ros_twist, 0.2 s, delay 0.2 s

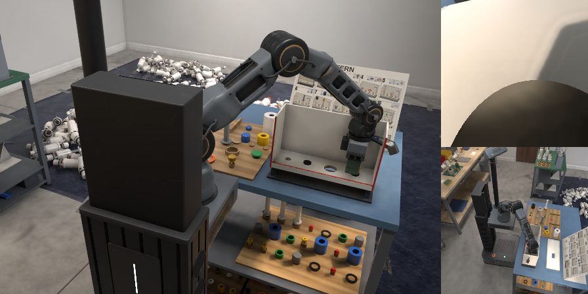R 382 -413 79, -1 1 -100, -100 3 1, 33. Base. Camera -730 -365 701, 83 29 -48, 35 -94 3

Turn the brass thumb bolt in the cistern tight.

twist: {linear: {x: -0.019, y: -0.006, z: 0.003}, angular: {x: 0.01, y: 0.00, z: 2.01}}
gripper: {position: 0.033}
cmd_vel: {linear: {x: 0.000, y: 0.000}, angular: {z: 0.00}}
